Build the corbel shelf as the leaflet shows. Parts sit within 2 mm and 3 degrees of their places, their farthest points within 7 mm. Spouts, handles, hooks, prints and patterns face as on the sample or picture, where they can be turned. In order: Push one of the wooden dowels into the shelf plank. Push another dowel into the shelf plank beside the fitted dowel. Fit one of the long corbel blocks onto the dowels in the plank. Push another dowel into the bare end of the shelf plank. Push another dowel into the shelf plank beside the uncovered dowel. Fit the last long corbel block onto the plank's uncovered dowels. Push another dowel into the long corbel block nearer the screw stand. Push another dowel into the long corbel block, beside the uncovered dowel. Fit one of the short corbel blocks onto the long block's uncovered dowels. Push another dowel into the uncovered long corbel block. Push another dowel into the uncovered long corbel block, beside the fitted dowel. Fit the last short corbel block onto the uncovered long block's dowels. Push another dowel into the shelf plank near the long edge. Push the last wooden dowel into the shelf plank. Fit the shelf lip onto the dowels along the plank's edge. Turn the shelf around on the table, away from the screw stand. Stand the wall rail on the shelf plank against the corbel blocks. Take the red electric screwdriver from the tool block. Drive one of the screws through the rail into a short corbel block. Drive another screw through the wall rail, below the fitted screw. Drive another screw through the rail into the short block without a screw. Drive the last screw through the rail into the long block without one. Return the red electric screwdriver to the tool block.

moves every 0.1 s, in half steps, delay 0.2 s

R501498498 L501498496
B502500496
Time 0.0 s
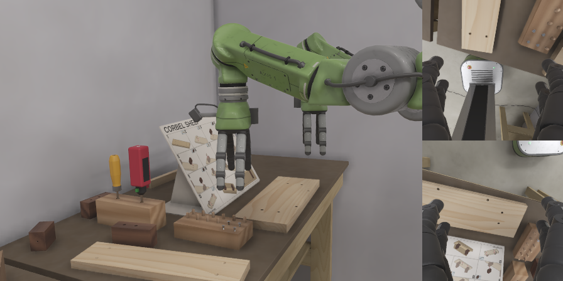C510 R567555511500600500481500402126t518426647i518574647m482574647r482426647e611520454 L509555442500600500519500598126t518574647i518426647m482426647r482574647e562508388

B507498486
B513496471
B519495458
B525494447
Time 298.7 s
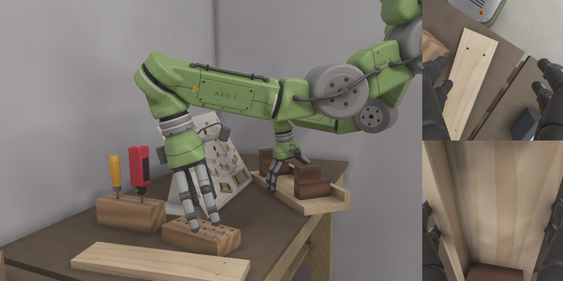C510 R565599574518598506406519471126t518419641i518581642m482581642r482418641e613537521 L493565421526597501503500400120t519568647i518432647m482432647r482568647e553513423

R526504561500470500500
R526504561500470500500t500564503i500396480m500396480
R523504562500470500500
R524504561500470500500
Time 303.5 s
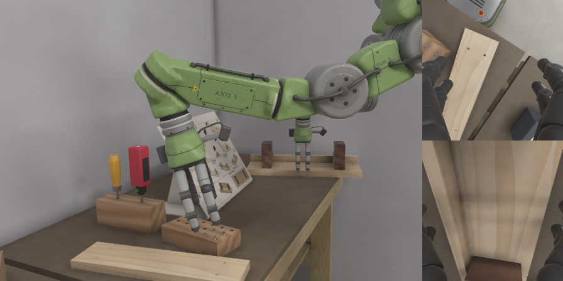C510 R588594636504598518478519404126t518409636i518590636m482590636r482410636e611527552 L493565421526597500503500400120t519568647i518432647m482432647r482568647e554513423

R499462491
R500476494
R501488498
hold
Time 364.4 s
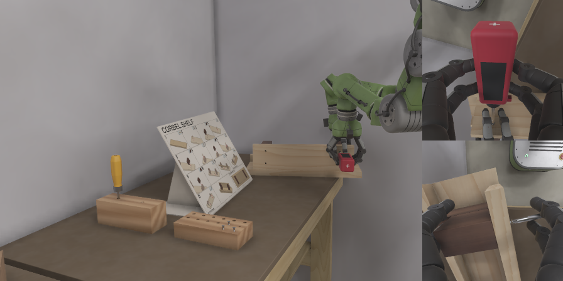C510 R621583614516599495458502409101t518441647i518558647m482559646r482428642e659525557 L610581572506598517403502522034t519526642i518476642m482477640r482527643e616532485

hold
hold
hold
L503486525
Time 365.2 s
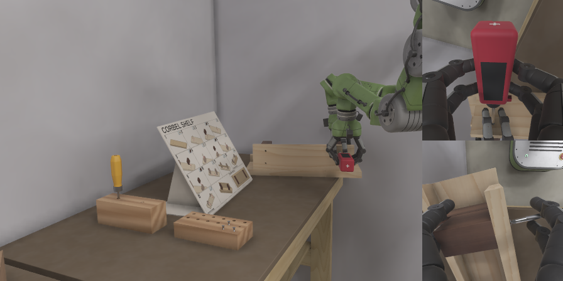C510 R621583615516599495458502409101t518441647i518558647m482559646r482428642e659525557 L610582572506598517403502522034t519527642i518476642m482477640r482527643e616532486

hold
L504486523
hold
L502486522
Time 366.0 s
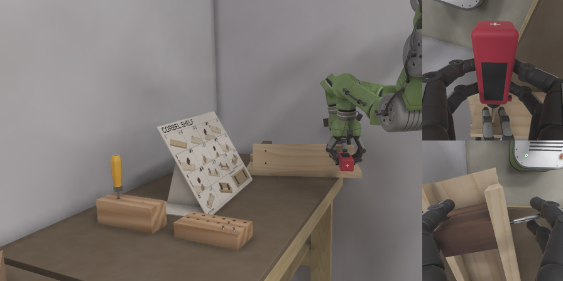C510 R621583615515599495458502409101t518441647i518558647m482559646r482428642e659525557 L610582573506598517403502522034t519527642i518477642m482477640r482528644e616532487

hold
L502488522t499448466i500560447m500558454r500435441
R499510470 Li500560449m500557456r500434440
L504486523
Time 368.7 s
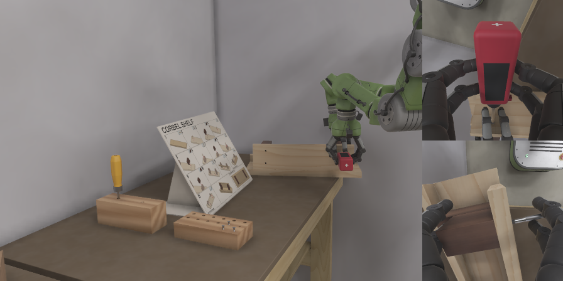C510 R621582616516599495458502409107t518439647i518562647m482561647r482432644e658524558 L610581574506598518402502522034t519528642i518478641m482478639r482528644e616532487

R507508503 L502494501
R507506503t500502500i500498500m500497500r500519501 L501496496
R504504500t500505501i500493501m500492501r500507500 L500496494
R503502497t500517501i500474501m500474501r500518499 L500496489501502503500
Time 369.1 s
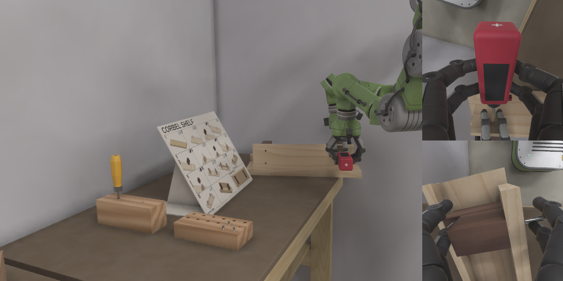C510 R623583619516599495459502409107t518439647i518562647m482561647r482446648e658524559 L610581574506598518403501522034t519528642i518478641m482478639r482528644e616532486

Rt500529499i500457497m500457497r500535495 L500498483m500558454
R501498498t500497499i500504499m500505499r500490498 L498498478
Ri500515498m500508499r500488498 L496498471
Ri500520497m500512498r500489498 L495498468
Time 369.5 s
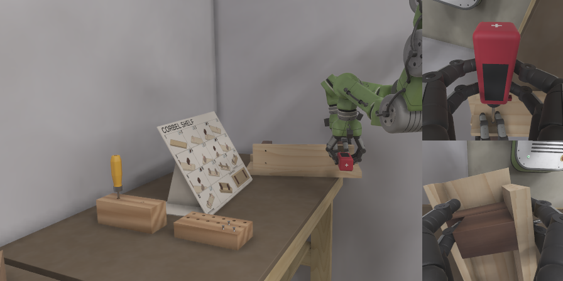C510 R623583620516599493459500409075t518455648i518545648m482552648r482451648e657524560 L609581572505598519403500523034t518528642i518478641m482478640r482528644e617532484

Ri500510498m500507499r500493499 L496498477
Ri500502500m500501500r500499500
Rr500502501
Ri500498501
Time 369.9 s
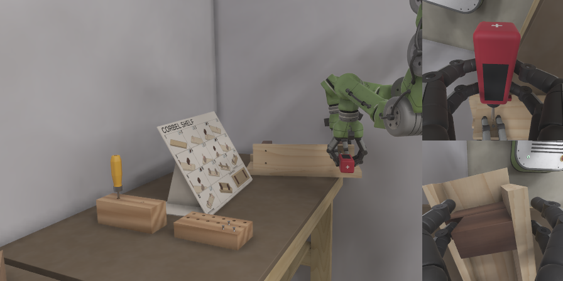C510 R623583620516599493459500409102t518442647i518560646m482560646r482439646e657524560 L608581566504598519403500523034t518528642i518478641m482478640r482528644e617533479

Rt500505500i500496500m500497500r500504500 L499496497
Ri500495500m500495500r500505500 L493494491497502503500
R501498496t500503500i500495500r500505500 L485490484493502506500
Rt500501500i500495500m500495500r500505500 L471486470490504509500i500560448m500558453
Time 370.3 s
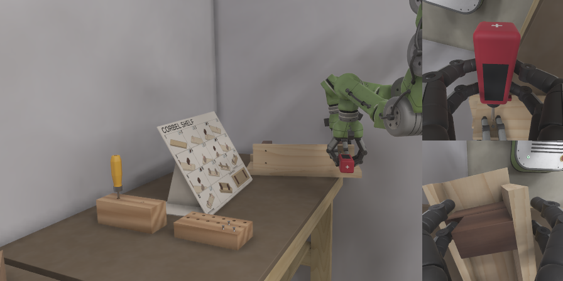C510 R623583620516599493459500409101t518442647i518559647m482559647r482441647e657524560 L608581566504598519403500523034t518528642i518478641m482478640r482528644e617533480

Rt500501500i500497500 L454480457484506513500
L440474445478506517500
Rt500502501i500493501m500493501r500507501 L432470438473508520500
Rt500513500i500477499m500477499r500523499 L429470434471510521500
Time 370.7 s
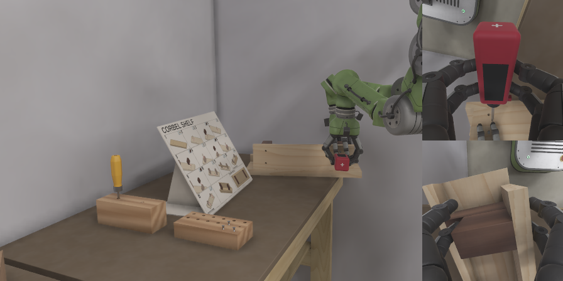C510 R624583620516599493459500409091t518446647i518553646m482554647r482446646e657524560 L603579562500599513403496526034t518528642i518478641m482478640r482528644e616532479

Rt500523499i500463495m500463495r500537495 L428470436471510521500
Rt500498500i500506500m500501500r500499500 L426470435471508521500
Rt500490500i500512500 L427470434471508521500
Ri500515500m500506500 L427470434471508521500
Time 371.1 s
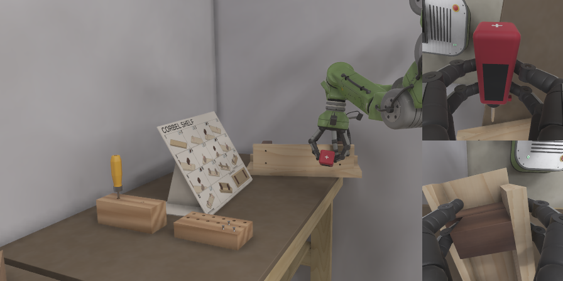C510 R623583620516599493459500409068t518458647i518542647m482549647r482448646e657524560 L586573547484598492407488534034t518528642i518478641m482478640r482528644e615528479

Ri500509499r500503500 L427470434469508518500
Ri500501499m500501499 L425470433468508518500
L425470433467508519500
Ri500498500m500499500r500503500 L427472434469508518500
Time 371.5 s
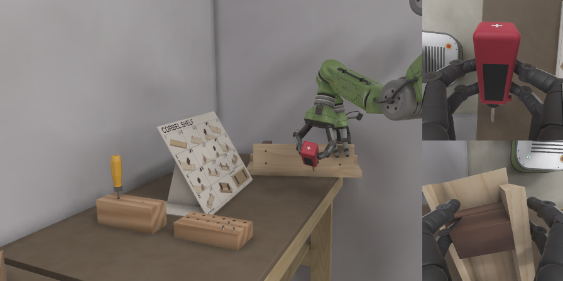C510 R624583620516599493459500409089t518449647i518554647m482553647r482446646e657524560 L570567533470591473411483543034t518528642i518478641m482478640r482528644e614523478

Rr500504500 L425472433469508518500
L426470431468508518500
L428470432468506518500m500558452r500434441
Rr500504501 L427470434468506518500
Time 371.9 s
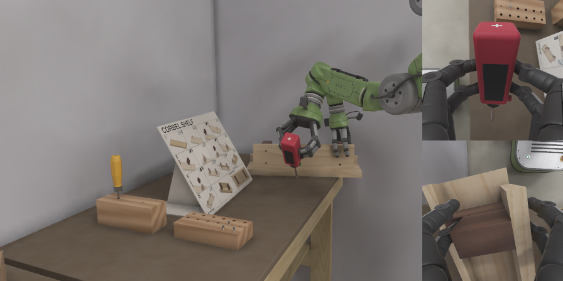C510 R623583620516599493459500409088t518448647i518552646m482552646r482447646e657524560 L555561520458581458416483551034t518528642i518478641m482478640r482528644e612519476

L425472433466506517500
L425472433466506515500
L426472431466506515500
L426472431466504515500
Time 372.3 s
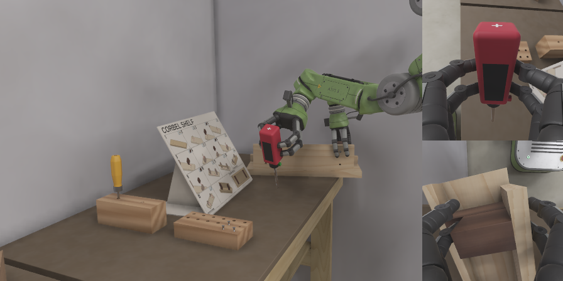C510 R623583620516599493459500409088t518448647i518552646m482553647r482448647e657524560 L536554504446561441420487559034t518528642i518478641m482478640r482528644e611520475

Rm500499500 L427472434466504515500
L430478437469504514500
L437488442472504513500
L451504454477504510500
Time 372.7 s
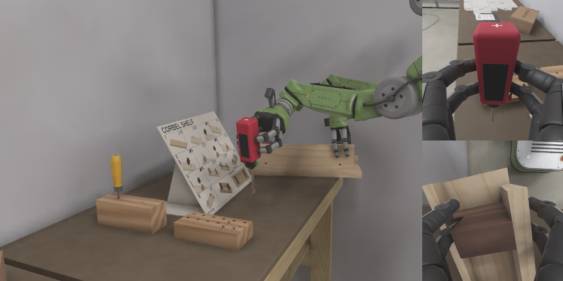C510 R623583620516599493459500409088t518448647i518552646m482553647r482448647e657524560 L522549491441542431423494563034t518528642i518478641m482478640r482528644e608522474

Rm500498500 L463518467484502509500
Rr500503500 L480528480490502505500
L493532491495502502500
L501524498
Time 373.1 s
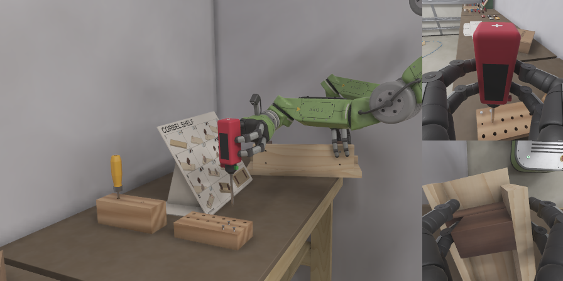C510 R623583620516599493459500409088t518448647i518552646m482553647r482448647e657524560 L508548479437523426424500565034t518528642i518478641m482478640r482528644e605524474

L503512499
L503504499
hold
Rm500497500
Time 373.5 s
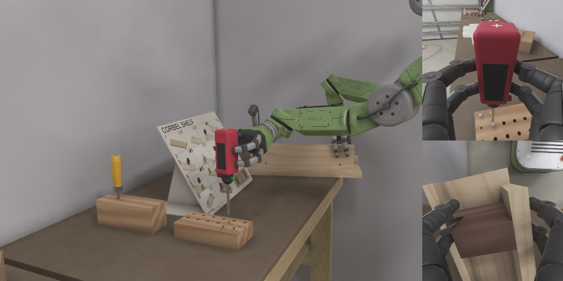C510 R623583620516599493459500409088t518448647i518552646m482553647r482448647e657524560 L507554478436520426425501566034t518528642i518478641m482478640r482528644e604525474

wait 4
L503496499
Rr500502499 Lt500447467m500558451
hold
hold
Rr500502500 L500504500
Rm500497500 L500510500
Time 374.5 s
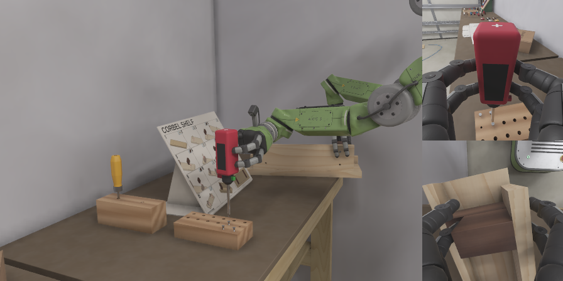C510 R623583620516599493459500409088t518448647i518552646m482552646r482448646e657524560 L508554478436520426425501566034t518528642i518478641m482478640r482528644e604526474

L500510500
Rr500502501 L503508499
Rm500497501 L503510499
L503510499
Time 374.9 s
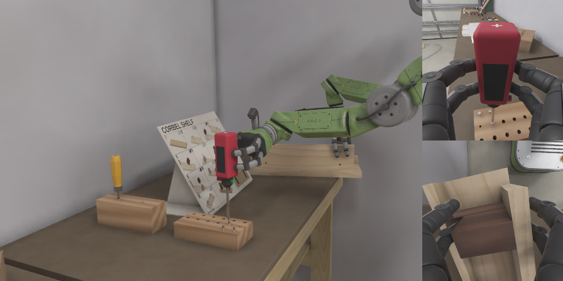C510 R623583620516599493459500409088t518448647i518552646m482552646r482448646e657524560 L507556478436520426425501566034t518528642i518478641m482478640r482528644e604526475

Rr500503501 L503510497
Rm500496500 L503512497
L501514496
hold
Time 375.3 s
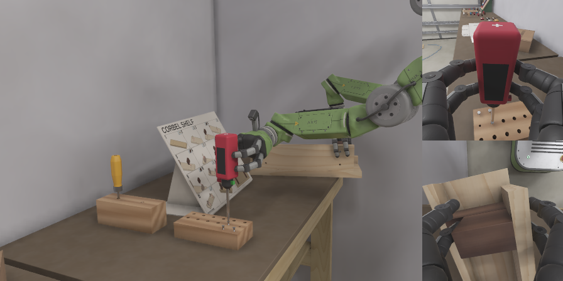C510 R624583620516599493459500409088t518448647i518552646m482552647r482448647e657524560 L507557479435519426425500566034t518528642i518478641m482478640r482528644e603526475

hold
L504508495
Rr500503500 L504502495
L501496496
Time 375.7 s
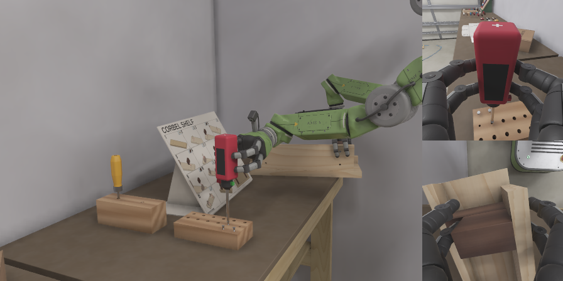C510 R624583620516599493459500409088t518448647i518552646m482552647r482448647e657524560 L507557479435519426425501566034t518528642i518478641m482478640r482528644e603526475

L501488496
Rm500497500 L501476496
L503464499e501488498
R503498499500500500500r500503500 L504462500e500488500
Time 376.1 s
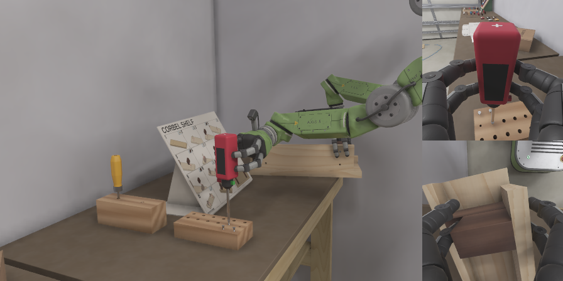C510 R623583620516599493459500409088t518448647i518552646m482552647r482448647e657524560 L507556478436520426425501566034t518528642i518478641m482478640r482528644e604526475

L503468499i499559447m499558450r499434442e500492500
L503478499e500496500
L504470501502498501500e502494501
Re500502500 L511460506504498500500e504490500
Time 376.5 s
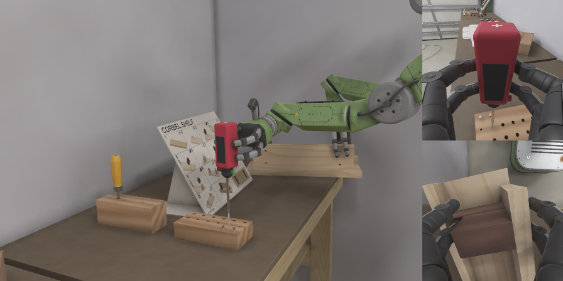C510 R623583620516598493459500409088t518448647i518552646m482552647r482448647e657523560 L507549478436520426425501566034t518528642i518478641m482478640r482528644e605524474

Re500504500 L526464516510500495500e510488497
Rr500504499 L542478529517500494500
Rm500498500 L560500544525498490500
L571518555530496488500
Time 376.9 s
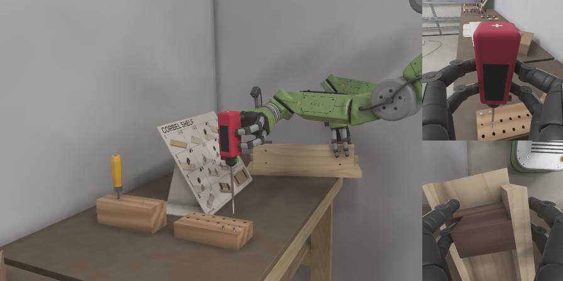C510 R623583620516598493459500409088t518448647i518552646m482552646r482447647e657524560 L511543481437526427424499566034t518528642i518478641m482478640r482528644e606522473

Rr500504500 L577528561535496488500
Rm500498501 L579534562535496486500
Rr500503501 L582536561536494484500
Rm500497501 L582536561536494484500
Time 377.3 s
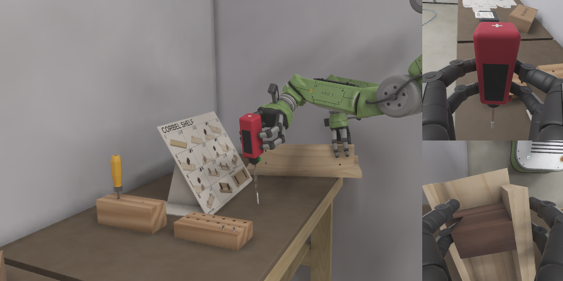C510 R623583620516598493459500409088t518448647i518552646m482552646r482448646e657524560 L526548494441547435423490563034t518528642i518478641m482478640r482528644e610521473

L580536560534494483500
Rm500497500 L580536560535492481500
Rr500503501 L580536560535492481500
L580538560535492481500
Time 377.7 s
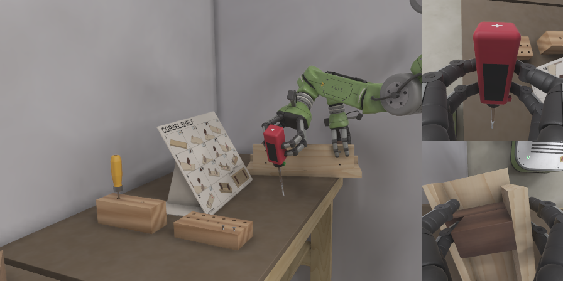C510 R623583620516598493459500409088t518448647i518552646m482552647r482448646e657524560 L544556508450569448419484557034t518528642i518478641m482478640r482528644e612520473

L580538560535490481500
L582536561535490481500
L582536561533490481500
L580538560533490481500
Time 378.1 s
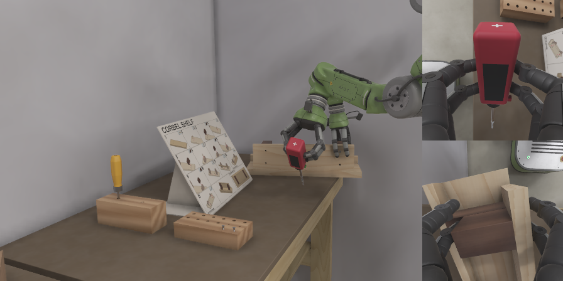C510 R623583620516598493459500409088t518448647i518552646m482552647r482448647e657524560 L561565522463586465414482547034t518528642i518478641m482478640r482528644e614521473

L580538560534490479500i499559447m499557449r499434442
Rr500503500 L580536560532490478500
L580536560532490478500
L580538560532490478500
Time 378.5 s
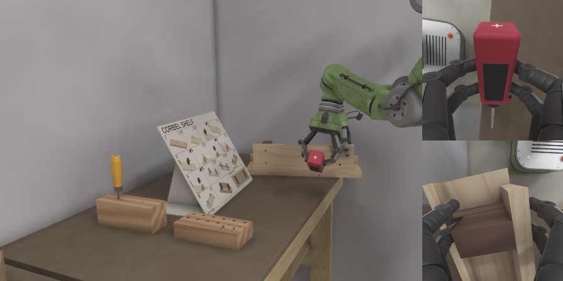C510 R623583620516598493459500409088t518448647i518552646m482552647r482448647e657524560 L578574536478596485408485537034t518528642i518478641m482478640r482528644e615527473

Rm500497499 L580538558533490476500
L577540557531490475500
L566542551527492480500
L552544543521492484500
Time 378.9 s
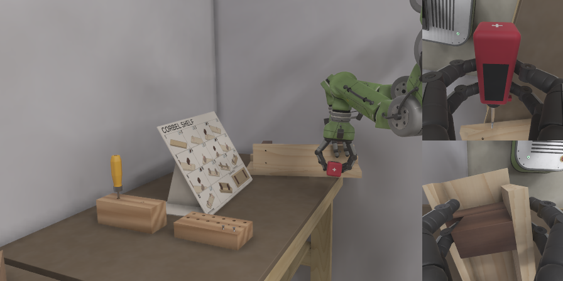C510 R623583620516598493459500409088t518448647i518552646m482552646r482448647e657524560 L595582550494600506404493528034t518528642i518478641m482478640r482528644e617532472

L537540531515494489500
L521532523509498493500
Rm500496501 L511518515
L505506508
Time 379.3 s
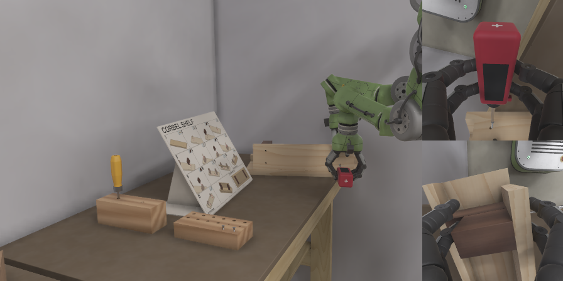C510 R624583620516598493459500409088t518448647i518552646m482552646r482448647e657524560 L606592559503598518403499523034t518528642i518478641m482478640r482528644e617535472

hold
hold
Rr500502500
hold
hold
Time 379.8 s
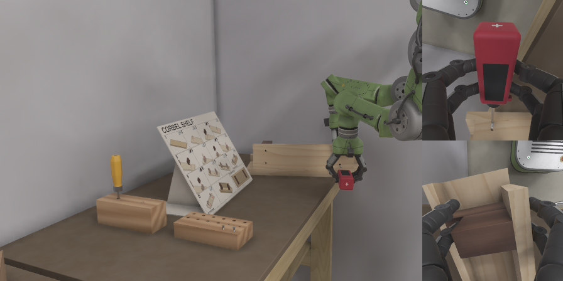C510 R623583620516598493459500409088t518448647i518552646m482552646r482448647e657524560 L606594561504598519403500523034t518528642i518478641m482478640r482528644e617535473

L502496501
L502496505
Rm500497501 L504496506
L504498506
L503498508
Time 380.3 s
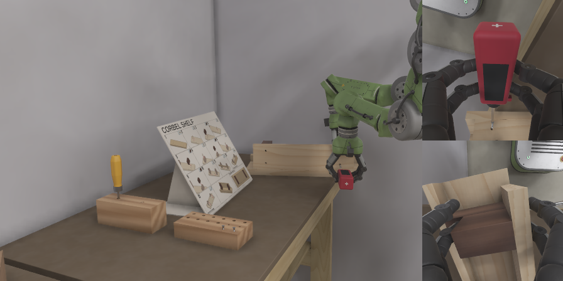C510 R623583620516598493459500409088t518448647i518552646m482552646r482448647e657524560 L607594562504598519403500523034t518528642i518478641m482478640r482528644e617535474

L503498510
L504498512
Rm500497500 L504498512
Rr500503500 L504498512
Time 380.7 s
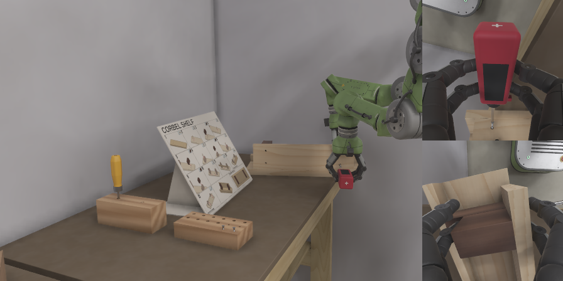C510 R623583620516598493459500409088t518448647i518552646m482552647r482448647e657524560 L607594564504598519403500523034t518528642i518478641m482478640r482528644e617535476

L504496512
L505496510
R501500496 L503498508i499559447m499557448r499434442
R500502489 L503496508
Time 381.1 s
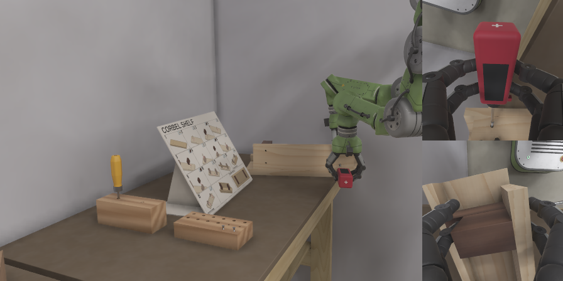C510 R623583620516598493459500409088t518448647i518552646m482552647r482448647e657524560 L608594568504598519403500523034t518528642i518478641m482478640r482528644e617534479

R496504481 L503494508
R494506476m500500499r500506500 L503492510
R494510472m500502500r500511501 L502492511i499559447m499557448r499434442
R494512472r500516502 L503492514i499559448m499557449r499434443
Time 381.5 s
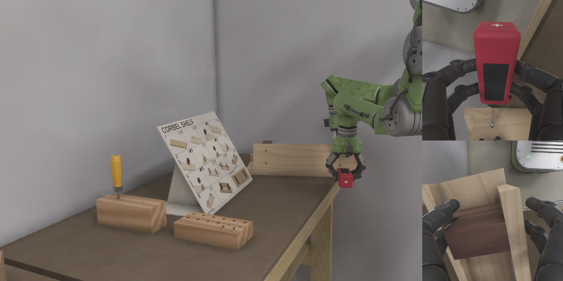C510 R623584618516599494459501409088t518448647i518552646m482549647r482440645e658524560 L609594569504598518403500523034t518528642i518478641m482478639r482528644e617534481

R494512472m500502500r500523503 L502490516i499559447m499557449r499433443
R494510472r500529504 L502490518504500500500t500447465i500559448m500558455r500434440
R495510474r500534505 L503488520
R497510475r500539506
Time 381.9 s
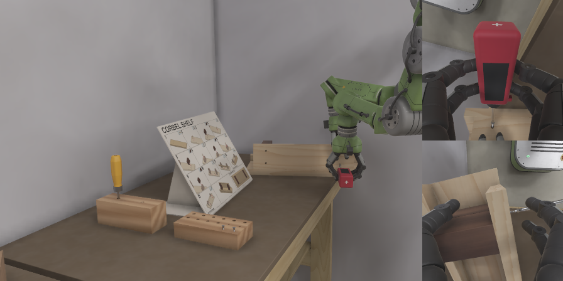C510 R622585616516599495459502409088t518448647i518552646m482551647r482428641e658525558 L609594569505598518403500523034t519528642i518478641m482478639r482528644e617533482

Rr500544505
Rr500548505
Rr500551504
Rr500555503
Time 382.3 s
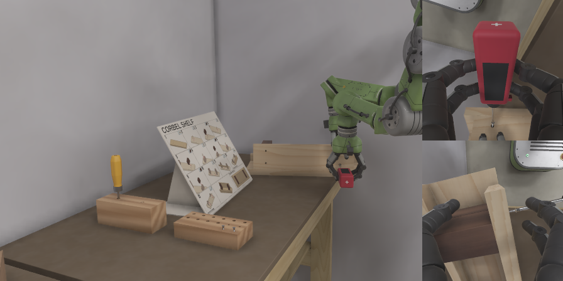C510 R621584616515599495458502409088t518448647i518552646m482552647r482428641e658525558 L609594569505598518403501522034t519528642i518478641m482478639r482528644e617533482

Rr500556502
Rr500556501
Rr500556500
Rr500556499
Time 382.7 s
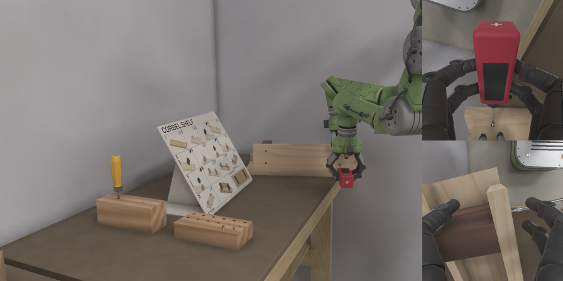C510 R622584616516599496458503409088t518448647i518552646m482552647r482431643e658525558 L609594570505598518403501522034t519528642i518478641m482478639r482528644e617533482

L499488519
Rr500556498 L498488521
hold
hold
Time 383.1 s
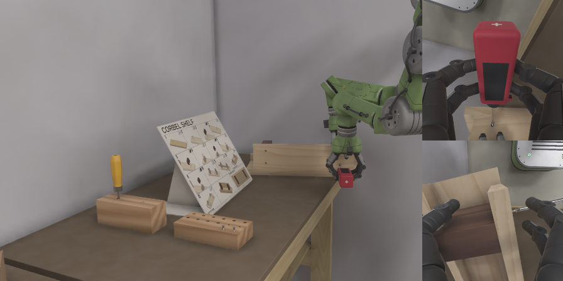C510 R622584616516599496458503409088t518448647i518552646m482552647r482432643e659525557 L609594570505598518403501522034t519528642i518478641m482478639r482528644e617533482

L501488520
R495512473r500556498
L501488520
R496512471
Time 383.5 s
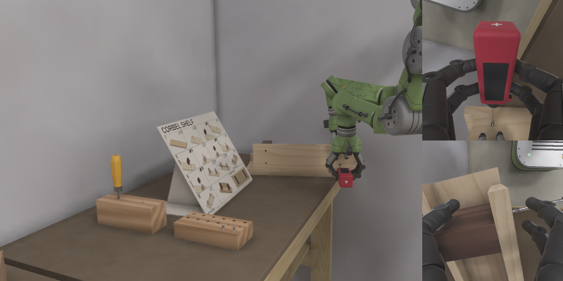C510 R622584616516599496458503409088t518448647i518552646m482552647r482432643e659525557 L609594570506598518403501523034t519528642i518478641m482478639r482528644e616533482

hold
L501488520
hold
L501488520
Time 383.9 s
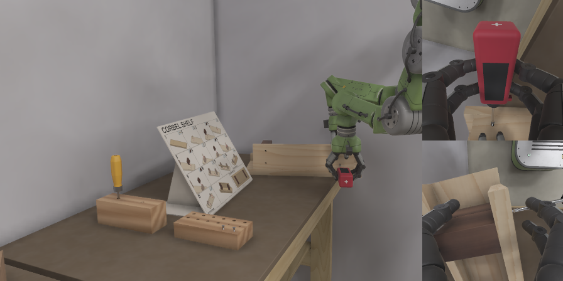C510 R621584616516599496458503409088t518448647i518552646m482552647r482432643e659525557 L609594570506598518403501523034t519528642i518478641m482478639r482528644e616533483

R496514471
L501488520
hold
L500488522
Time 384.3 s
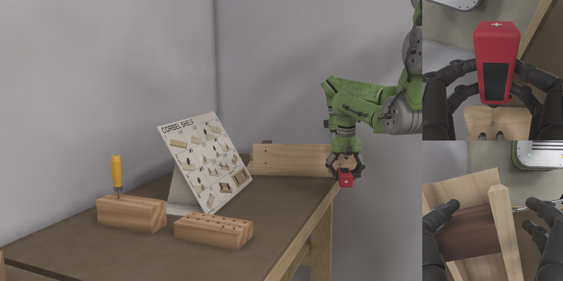C510 R621584616516599496458503409088t518448647i518552646m482552647r482432643e659525557 L609594571506598518403501523034t519528642i518478641m482478639r482528644e616533483

hold
L501486520
hold
hold
